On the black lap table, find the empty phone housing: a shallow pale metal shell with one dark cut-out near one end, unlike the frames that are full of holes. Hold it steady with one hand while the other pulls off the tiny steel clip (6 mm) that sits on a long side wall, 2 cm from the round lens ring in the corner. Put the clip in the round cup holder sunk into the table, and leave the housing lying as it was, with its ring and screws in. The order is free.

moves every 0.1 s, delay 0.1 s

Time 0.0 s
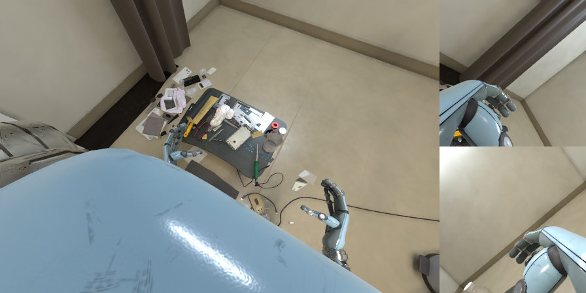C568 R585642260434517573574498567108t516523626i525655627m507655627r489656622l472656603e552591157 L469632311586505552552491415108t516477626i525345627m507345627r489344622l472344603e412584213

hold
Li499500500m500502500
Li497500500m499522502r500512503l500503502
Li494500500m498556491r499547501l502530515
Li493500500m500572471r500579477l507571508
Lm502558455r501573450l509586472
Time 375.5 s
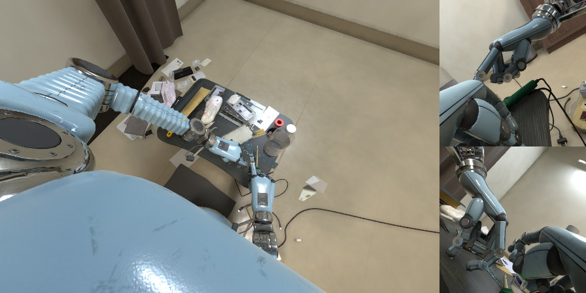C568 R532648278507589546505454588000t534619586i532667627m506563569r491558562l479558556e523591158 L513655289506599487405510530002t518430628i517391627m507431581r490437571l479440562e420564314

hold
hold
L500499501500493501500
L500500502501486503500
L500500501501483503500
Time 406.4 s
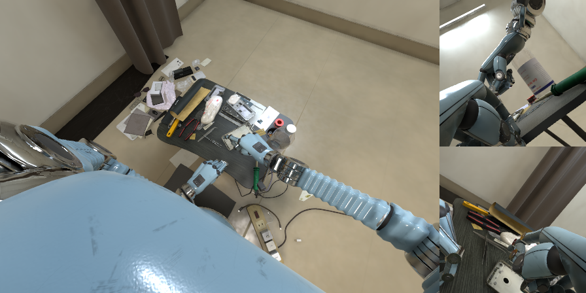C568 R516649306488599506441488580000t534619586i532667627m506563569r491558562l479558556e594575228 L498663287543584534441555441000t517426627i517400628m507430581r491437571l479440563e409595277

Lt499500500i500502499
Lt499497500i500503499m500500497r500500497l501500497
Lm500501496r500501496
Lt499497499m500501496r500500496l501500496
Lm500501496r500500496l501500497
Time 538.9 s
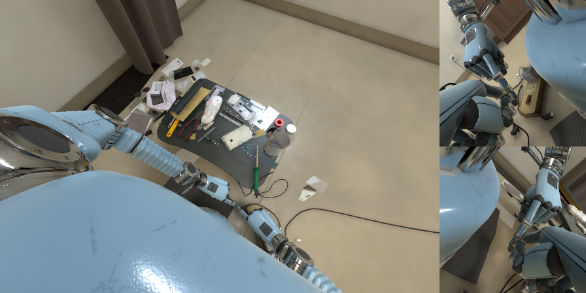C568 R531687237513599502433507574000t534619586i532666627m506563569r491558562l479558556e581583171 L498688263502599515411495545000t534381586i532334628m506438569r491442563l479442557e417588298

Ri502506495 Li501493495
hold
R498499501500501500500
Ri501505497
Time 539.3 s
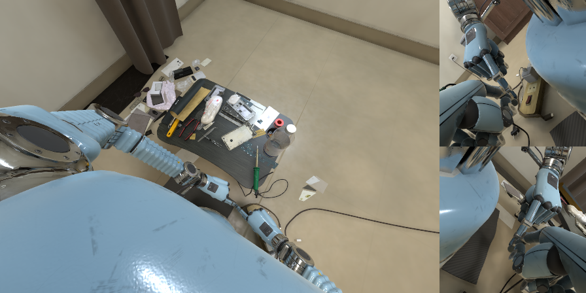C568 R531687237512599502433507574000t534619586i532666627m506563569r491558562l479558556e581582171 L498687262502599515411495545000t534381586i532334627m506438569r491442563l479442557e417588298

hold
R498499502 Li501492495
R498498502
R499497501 L502496498
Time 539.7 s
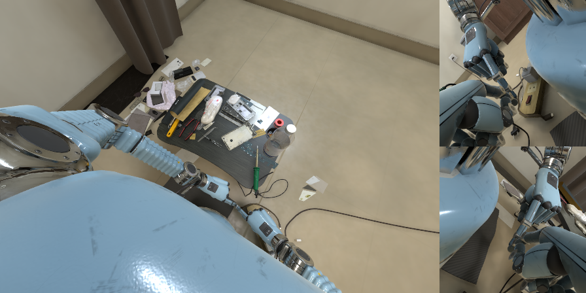C568 R531687237513599502434507575000t534619586i532665627m506563569r491558562l479558556e581582170 L498687263501599515411494545000t534381586i532333627m506438569r491442563l479442557e417588298

R498495501i501506497 L502494498
R498493501 L502492498
R498491502i501507497 L502490498i501494496
R498489502i501508495 L502488498
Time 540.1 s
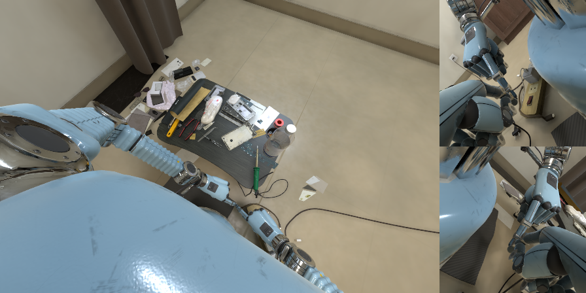C568 R531685236513599502434507575000t534619586i532665628m506563569r491558562l479558556e582581170 L498685263501599515411494545000t534381586i532333627m506438569r491442563l479442557e417587299

R498487502i501508495 L502486498
R499485502i501509494 L502484498e502491512
R499485502 L502483498i501493495e503490513
R498484502 L502483499e501490510
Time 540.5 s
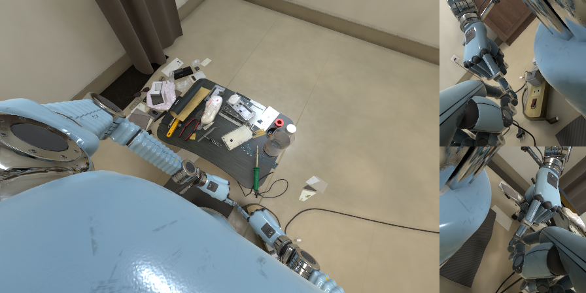C568 R531679237513599501434508575000t534619586i532667628m506563569r491558562l479558556e584578170 L498680263501599515411494545000t534381586i532334628m506438569r491442563l479442557e416583303

R498483502 L502483498e500491508
R498484502i501508494 L502483498e499491508
R498484503501499501500 L502483498i501492495e500492508
R499484503 L502483499i501491494e500491507
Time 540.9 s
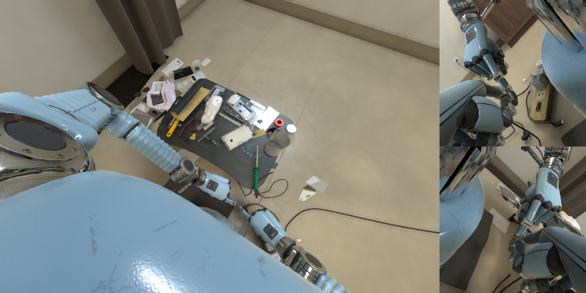C568 R531673237513599501434508575000t534619586i532667627m506563569r491558562l479558556e588574169 L498673263501599515411494545000t534381586i532334628m506438569r491442563l479442557e417579307

R499483503e510489506 L503483499e500491507
R499483503i501507495e511489507 L503483499
R499484504e509491505 L503484499
R498484504500499501500e507491503 L502483499
